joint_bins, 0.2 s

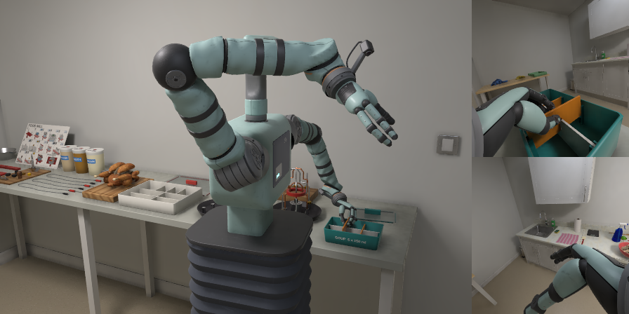R joints 27 145 3 125 -104 84 -57, 362 -363 1489, 74 10 -67, 3 -99 -12, 81, tips 13 -10 103, 18 89 104, 3 90 105. L joints 11 82 -83 67 -130 -81 -90, 210 475 937, -1 -68 -73, -91 32 -28, 0, tips 17 -38 102, 20 -52 104, 4 -46 101. Torso joints 434. Base. Camera 371 -1159 1633, -35 90 -25, 94 35 -2

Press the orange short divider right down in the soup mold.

128 128 128 128 128 128 128 255 128 128 128 128 128 128 128 128 128 128 124 128 123 128 127 129 0 128 128 128 128 128 128 128 128 128 128 128 128 128
